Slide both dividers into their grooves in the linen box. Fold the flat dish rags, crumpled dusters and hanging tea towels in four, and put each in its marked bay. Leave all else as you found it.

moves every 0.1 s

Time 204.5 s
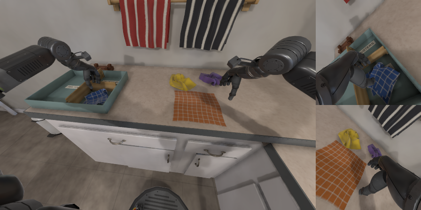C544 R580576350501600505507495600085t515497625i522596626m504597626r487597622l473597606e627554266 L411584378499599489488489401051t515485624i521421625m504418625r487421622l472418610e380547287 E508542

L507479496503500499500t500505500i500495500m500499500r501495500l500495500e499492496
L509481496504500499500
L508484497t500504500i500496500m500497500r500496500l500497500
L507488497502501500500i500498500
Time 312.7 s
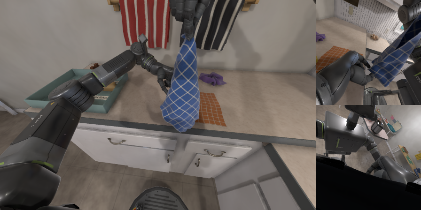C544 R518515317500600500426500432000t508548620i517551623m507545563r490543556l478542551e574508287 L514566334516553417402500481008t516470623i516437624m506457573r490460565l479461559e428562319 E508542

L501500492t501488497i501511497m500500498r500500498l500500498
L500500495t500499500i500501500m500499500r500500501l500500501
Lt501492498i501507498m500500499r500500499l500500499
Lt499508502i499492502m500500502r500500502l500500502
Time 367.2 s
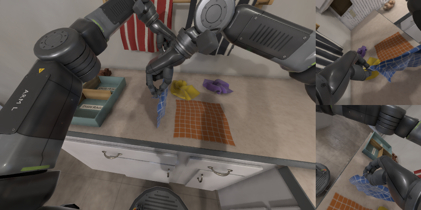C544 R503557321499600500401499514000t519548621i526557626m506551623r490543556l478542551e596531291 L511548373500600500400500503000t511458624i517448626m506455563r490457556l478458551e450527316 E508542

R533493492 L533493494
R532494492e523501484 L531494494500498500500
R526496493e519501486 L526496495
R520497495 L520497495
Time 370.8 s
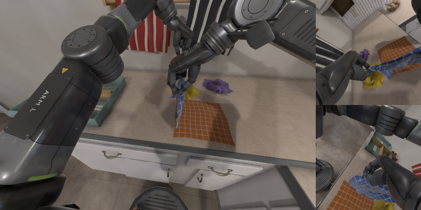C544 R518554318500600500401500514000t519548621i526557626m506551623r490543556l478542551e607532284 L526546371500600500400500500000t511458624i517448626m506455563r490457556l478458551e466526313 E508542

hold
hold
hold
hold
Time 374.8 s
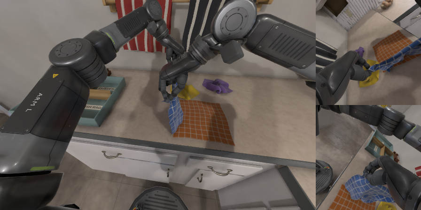C544 R509561319500600500401500513000t519548621i526557626m506551623r490543556l478542551e601534289 L517560372500600500400500507000t511458624i517448626m506455563r490457556l478458551e449533318 E508542

R447510506 L446510507500500499500
R449509505 L449509506e462507499
R452510504 L452511505e466507498
R463509504 L463509503e475504497
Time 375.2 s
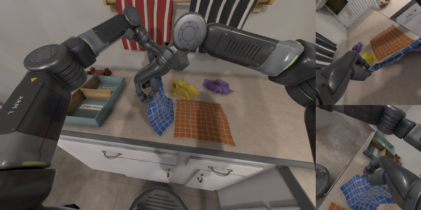C544 R493565321500600499401501513000t519548621i526557626m506551623r490543556l478542551e586532296 L500564375501600500400501507000t511458624i517448626m506455563r490457556l478458551e434536317 E508542

R480505502 L480505501e488503499
R494501500 L495501499
hold
hold
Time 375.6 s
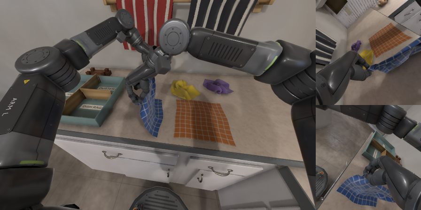C544 R485567322500600500401500514000t519548621i526557626m506551623r490543556l478542551e582532298 L492567376501600500400501507000t511458624i517448626m506455563r490457556l478458551e430536317 E508542

hold
hold
R500499499
R501499499 L501498500
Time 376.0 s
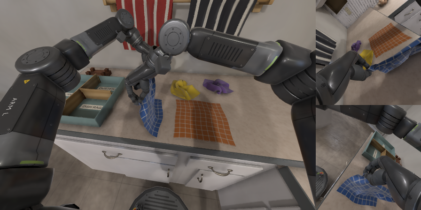C544 R485567322500600500401500514000t519548621i526557626m506551623r490543556l478542551e582532298 L492567376501600500400501507000t511458624i517448626m506455563r490457556l478458551e430536317 E508542

R502499499
hold
hold
hold
hold
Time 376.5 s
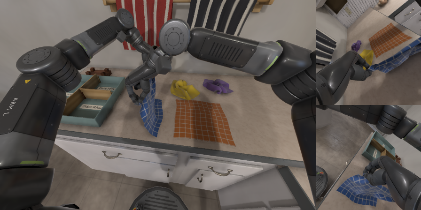C544 R485567322500600500401500514000t519548621i526557626m506551623r490543556l478542551e582532298 L492566376501600500400501507000t511458624i517448626m506455563r490457556l478458551e430536317 E508542

R496503499 L495503499
R490508499 L488507499
R482515500501501500500 L479513501501500501500
R476519502 L474517502
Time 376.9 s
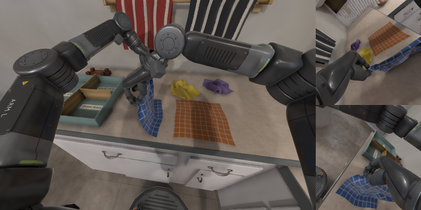C544 R481570323500600500401500514000t519548621i526557626m506551623r490543556l478542551e579533299 L488569376500600500400500507000t511458624i517448626m506455563r490457556l478458551e427538317 E508542

R472522502 L470521502
R471524503 L469524503
R470526503 L470526503
R471527503e472511507 L471528503e484513497
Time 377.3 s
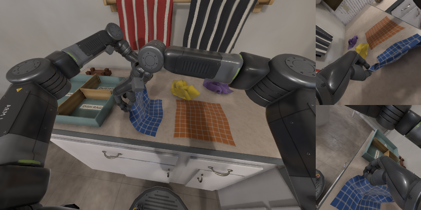C544 R470579324500600500401500514000t519548621i526557626m506551623r490543556l478542551e569537303 L477579378500600501400500507000t511458624i517448626m506455563r490457556l478458551e419544315 E508542

R473529503e474512506 L473528503e486512497
R474530502e475513505 L474529503
R476532502e474518505 L476531502
R477532502e475519504 L477533502
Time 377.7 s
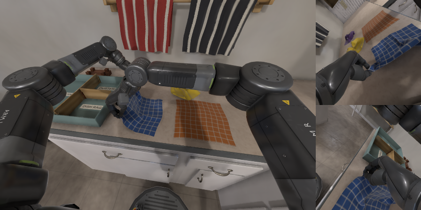C544 R460591326500600500401500514000t519548621i526557626m506551623r490543556l478542551e559542305 L466590379500600501400500507000t511458624i517448626m506455563r490457556l478458551e413549314 E508542

R480531502e480522503 L480532501
R483529501e481528503 L484529501
R489526500 L488525500
R493518500 L492518500
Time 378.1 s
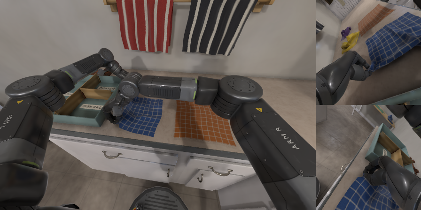C544 R453603326500600500401500514000t519548621i526557626m506551623r490543556l478542551e553552306 L459603380500600500400500507000t511458624i517448626m506455563r490457556l478458551e411554313 E508542

R497510500 L496509500
R499503499
hold
hold
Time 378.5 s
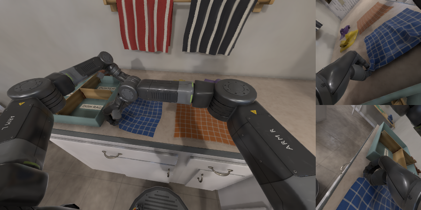C544 R452606327500600501401500514000t519548621i526557626m506551623r490543556l478542551e552553306 L458605381500600501400500507000t511458624i517448626m506455563r490457556l478458551e410556313 E508542

hold
hold
R502499499 L503499499
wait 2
L501498498
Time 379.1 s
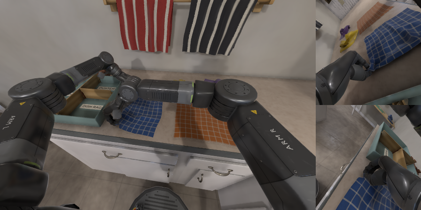C544 R452606327500600501401500514000t519548621i526557626m506551623r490543556l478542551e552553306 L458605381500600501400500507000t511458624i517448626m506455563r490457556l478458551e411556313 E508542

hold
hold
hold
Rt502528483i493478490m499485491r500499501
R500499498t499514493i495486494m499493496r500498503l501498502 Lt506479491
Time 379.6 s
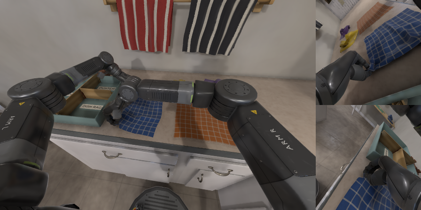C544 R452606327500600501401500514000t519548621i526557626m506551623r490543556l478542551e552553306 L458605380500600501400500507000t511458624i517448626m506455563r490457556l478458551e410556313 E508542

R499499498t497495501i497497498m500504500r500499505l500499504 L500499499t505485494i502516493m500500502r500501502l500501501
R498500499t497489503i498500499m501506502r500498506l500498505 Lt505495498i501506497m500500506r500502505l501502506
R498500499500499500500t497483504i498503499m502511502l500499504 L499499499t504506500i498494500m500503509r500504507l501502505
Rt496485503i499500499r500500502l500500502 Lt503503501i495495501m500501508r500502507l500501504
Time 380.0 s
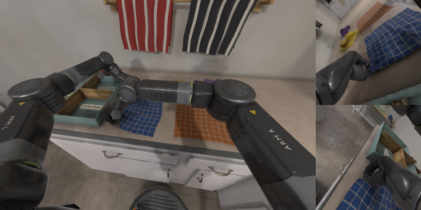C544 R451606327500600501401500514000t517542623i524558626m506555625r490541561l478540556e551554306 L458605381500600501400500507000t512458624i520449625m506456567r490458559l479460554e410556313 E508542

R499500498t497484502i500505500m501508501r500500502l500500502 L500498498499499500500t505510501i496489500m500500506r500501505
R499499499i500502500m500501500r500500502 Lt501504501i497495500m500499503l500500502
R499499499t500492500i500506500m499504500 Lt500507500i498493499r500500502
Rt501498499i500503500m499501499r500500502l501500502 L500499499t500501500i500499500
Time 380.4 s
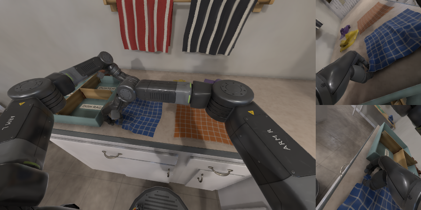C544 R450606327500600500401500514023t513525625i524562625m507563626r490541564l478539558e550554306 L458605380500600500400500506004t515467625i515440625m506456574r490460565l478461558e410556313 E508542

Rt501495499i500506500m500506500 Lt500505500i500495500l500500502
R500499499t501499499i500503500m500503500 Lt500502500i500498500
Rt501498500i500506500m500506500 Lt500505500i500495500l501500501
hold
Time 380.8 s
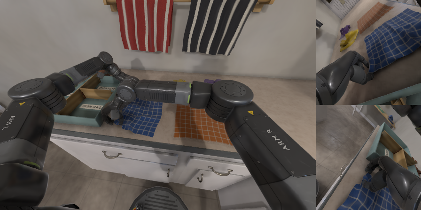C544 R450606327500600500401500514031t515523624i524568625m506568625r490541566l479539560e550554306 L458605381500600500400500506009t515471625i516436625m506456574r490460566l478461559e410556313 E508542

R501499499499500500500
Rr500499500
Rt500501500
R501499498t500498500i500503500m500503500 Lt500502500i500498500
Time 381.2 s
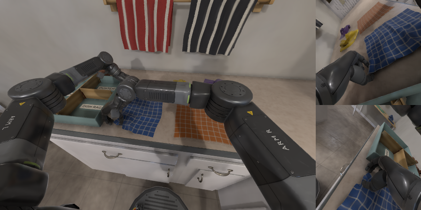C544 R450607327500600499401500513034t515522624i524571625m506571625r490540566l479539560e550554306 L458605381500600500400500506013t515473625i516434625m506456574r490460566l479461559e410556313 E508542

hold
hold
Rt500498500 Li499499500
R501498499t500497500i500502500m500502500 L501498498t500502500i499497500
R501494499t500496500 L502494498t500503500
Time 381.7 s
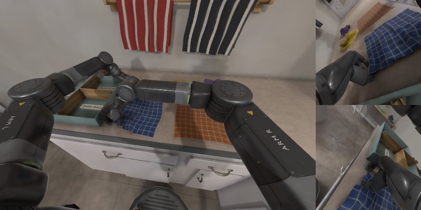C544 R450606327500600499401500514041t515519624i524575625m506575625r490540566l479539560e550554306 L458605380500600500400500506017t515475625i515431625m506456574r490460566l479461559e410556313 E508542

R502488499t500496500i500502500m500502500 L502489498t500502500
R503479498t500498500 L504481499t500504500i500496500
R505471498t500499500i500502500m500502500 L504475498t500502500i500498500
R506469498500501500500 L504472498t500505500i500496500
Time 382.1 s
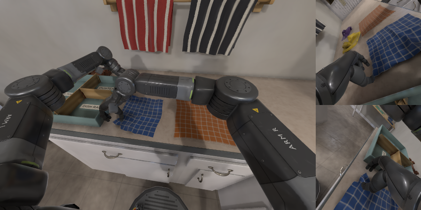C544 R451598327500600499401500514045t515517624i524577625m506577625r490540566l479539560e551551305 L459598380500600500400500506022t515479625i515427625m506456574r490460566l479461559e411554313 E508542

R509472498501502500500t500499500i500502500m500502500e507482499 L502473498500498500500t500502500i500499500e502486500
R514474498500505500500e514482498 L501475498500496500500t500504500i500497500
R520475498500508500500t500499500i500501500m500501500e519479498 L500475497500494500500t500502500
R527476498500511500500 L500477496500491500500t500503500i500497500
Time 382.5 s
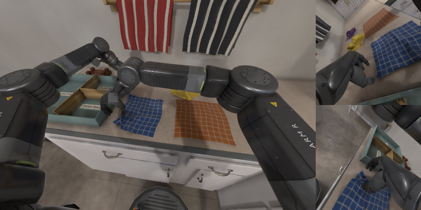C544 R457588326500600500402500521048t515516624i524578625m506578625r490540566l479539560e556543305 L459588380500600500400500501027t515482625i515424625m506456574r490460566l479461559e410548312 E508542

R531478497500513500500t500499500i500501500m500501500 L500478496500489500500
R534478498500515500500 L500477496500488500500t500503500i500497500
R534481498500515500500t500499500i500501500 L500480496500488500500i500498500e489489491
R529485498500513500500 L500484496500489500500i500498500e490488491
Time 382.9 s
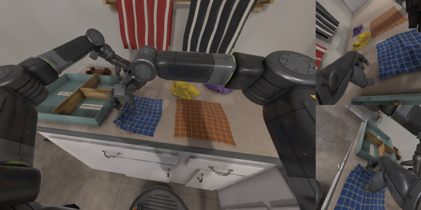C544 R469581326500600500408500540049t515515624i524579625m506579625r490540566l479539560e568536302 L458581379500600499401500485031t515485625i515421625m506456574r490460566l479461559e405545309 E508542

R523489498500511500500 L500488497500492500500e493493494
R514495498 L500493497500495500500e496497497
hold
hold
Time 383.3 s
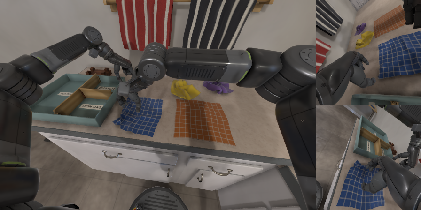C544 R473579326500600500411500547049t515515624i524579625m506579625r490540566l479539560e573532301 L458579378500600499402500479032t515485625i515421625m506456574r490460566l479461559e403543307 E508542

hold
hold
Lt500501500i500498500m500500501
Lt500507501i502492501m499499511
Lt500516501i505483501m498488533
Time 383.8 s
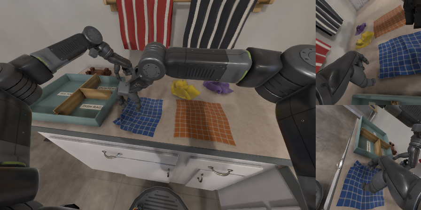C544 R473579326500600500411500546049t515515624i524579625m506579625r490540566l479539560e573532300 L458579378500600500402500479038t515489625i516416626m506456581r490460566l479461559e403543307 E508542

Lt500523499i507478499m499459547
Lt501520498m501446539
Li504490498m502450518
Lm502472503
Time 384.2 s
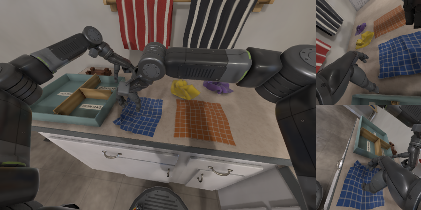C544 R473579326500600500411500546049t515515624i524579625m506579625r490540566l479539560e573532300 L458579378500600499402500479094t515510624i522396625m506406626r490460566l479461559e403543307 E508542

Lm500488499
Lt500501500
hold
Lm500499500
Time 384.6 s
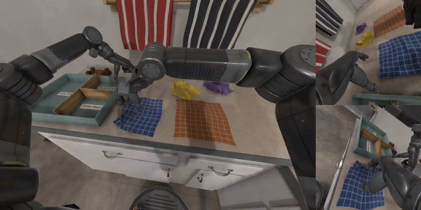C544 R473579326500600500411500546049t515515624i524579625m506579625r490540566l479539560e573532300 L458579378500600499402500479096t515512623i523394624m506394625r490460566l479461559e403543307 E508542

L502499499500501500500t500498500i500501500m500501500
R500498498500499500500 L504499498501503500500
R498499497 L508499496501505500500t500497501
R496500497500498500500 L510500495500506500500t500491502i500504501m500505500r500500499
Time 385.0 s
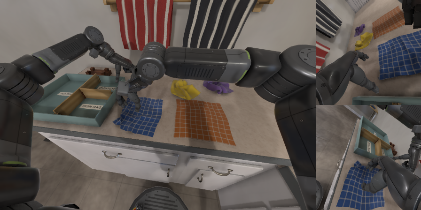C544 R473579325500600500411500545049t515515624i524579625m506579625r490540566l479539560e573532301 L460579378500600500401500483096t515510624i523396624m506395625r490460566l479461559e404543308 E508542

R496501497500497500500 L512501494500507500500t500496501i500505501m500502500r500499500
R496502497500496500500 L513502494500508500500t500497500i500505501m500505500
R496504496500496501500 L514503494500509500500t500497499i501506500m500505500
R496505496500496501500 L514505494500508500500
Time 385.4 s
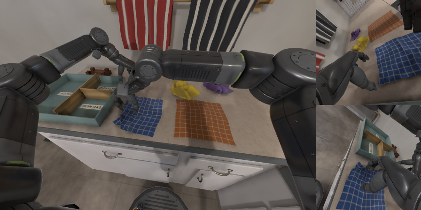C544 R471581325500600500409500541049t515515624i524579625m506579625r490540566l479539560e571534301 L464581376500600500400500494086t515503624i524403626m506401625r490459566l479461559e407544310 E508542

R496506496500497500500 L513506495500508500500t500495500i500504500m500505500
R496507496500497500500 L513507495501507500500t500496500i500504500m500505500
R496509496500497500500 L512508495500507500500t500494500i500505500m500505500
R497509497501497500500 L511510494500507500500i500505500m500505500
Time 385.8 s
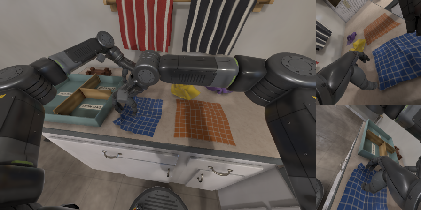C544 R469584324500600500407500537049t515515624i524579625m506579625r490540566l479539560e570536302 L469584375500600500400500504075t515497624i524409625m506407625r490459566l479461559e409546311 E508542

R497510497501497500500 L512511495500506500500t500494500i500505500m500505500
R498511497 L512511495500506500500t500495500i500505500m500505500
R498513496500498501500 L511512495500506500500t500494500i500505500m500505500
R498513496500497500500 L510513495500506500500t500495500i500505500m500505500
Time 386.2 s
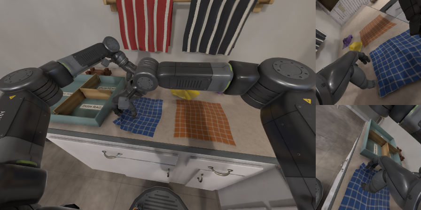C544 R468589323499600500406499534049t515515624i524579625m506579625r490540566l479539560e569539303 L473589373500600500401500512062t515491624i524415625m506413625r490459566l479461559e412548313 E508542

R498514497500497500500e497507501 L510514495501505500500t500495500i500505500m500505500e504505502
R497515497500498500500 L510515495500505500500t500495500i500505500m501505500e505505502
R498518497500498500500 L509517496500504500500m501505500e505506502
R499523496500498500500 L509523496500504500500t500492500i500504500r500500499
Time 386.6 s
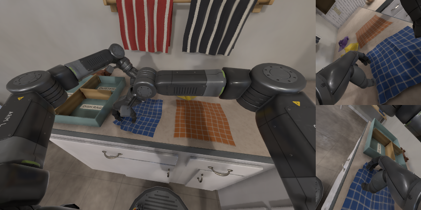C544 R466596322500600500405500531049t515515624i524579625m506579625r490540566l479539560e567542304 L476596372500600500402500518051t515486624i524420625m507419625r490459566l479461559e414551314 E508542

R500523498 L507524497t500499500i500501500m500502500r500501500
R500522498500499500500 L506522497500502500500
R500514498 L504513498
L502506498
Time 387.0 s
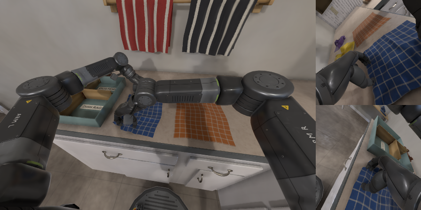C544 R466604322500600500404500530049t515515624i524579625m506579625r490540566l479539560e567547305 L478604372501600500402501520049t515485624i524421625m507420625r490460566l479461559e414555315 E508542

hold
R501499499
hold
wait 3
R501501498 L501500498
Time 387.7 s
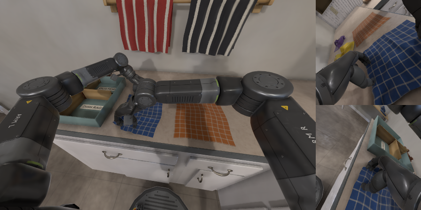C544 R466604322500600500404500530049t515515624i524579625m506579625r490540566l479539560e567547305 L478604372501600500402501520050t515485624i524421625m507420625r490460566l479461559e414556315 E508542

R501502498 L501502498
R501503499 L501503499
R501503499 L501503499
R501503499 L501502499
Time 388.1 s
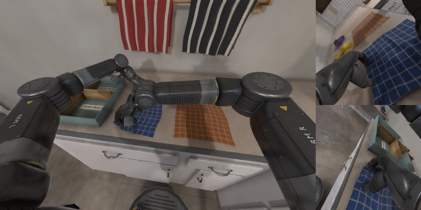C544 R466606322500600500404500530049t515515624i524579625m506579625r490540566l479539560e567548305 L478606372501600500402501520050t515485624i524421625m507420625r490460566l479461559e414556315 E508542

R501503499 L501502499
R500502499 L501502499
R500502499 L501502499
R501502498 L501503498
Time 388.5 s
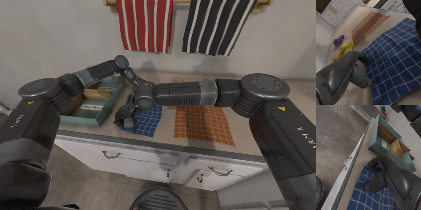C544 R466607322500600500404500530049t515515624i524579625m506579625r490540566l479539560e567549305 L478607372501600500402501520050t515485624i524421625m507420625r490460566l479461559e414557315 E508542

R501503499 L501503498
R501503499 L501503499
R501503499 L501503499
R501504499
